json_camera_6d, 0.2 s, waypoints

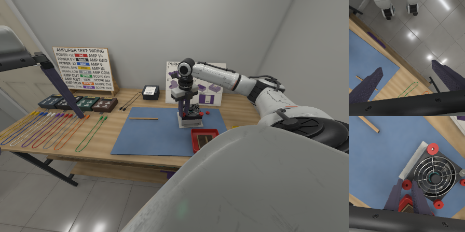R 51 -13 660, 0 73 68, 86 -34 37, 24. L -280 26 244, 0 73 68, -69 50 -53, 128. Base. Head -47 43. Camera 548, 0 -73 -68
{"right": {"position": [0.051, -0.013, 0.660], "rotation": [-0.505, -0.586, 0.633, 0.863, -0.344, 0.370], "gripper": 0.024}, "left": {"position": [-0.280, 0.026, 0.244], "rotation": [0.727, 0.468, -0.502, -0.687, 0.495, -0.532], "gripper": 0.128}, "base": [0.000, 0.000, 0.000], "head": [-0.812, 0.749]}

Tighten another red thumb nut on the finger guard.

{"right": {"position": [0.052, -0.014, 0.660], "rotation": [0.313, -0.645, 0.697, 0.950, 0.214, -0.229], "gripper": 0.000}, "left": {"position": [-0.280, 0.026, 0.244], "rotation": [0.727, 0.468, -0.502, -0.687, 0.495, -0.532], "gripper": 0.128}, "base": [0.000, 0.000, 0.000], "head": [-0.812, 0.749]}
